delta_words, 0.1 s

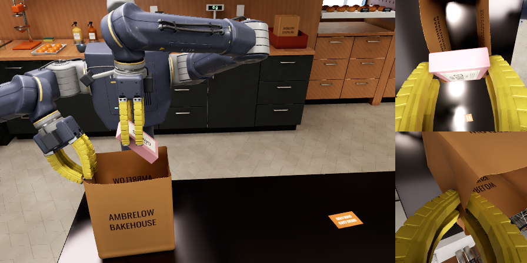R -275 481 613, 48 85 -20, 88 -47 11, 0. L -152 364 634, -5 100 -1, -12 0 99, 70. Camera 1662, 0 49 87, 100 0 0

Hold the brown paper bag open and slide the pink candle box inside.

R right 0 tipaway 0 open 1 L down 22 near 2 ccw 1 tipleft 1 close 4
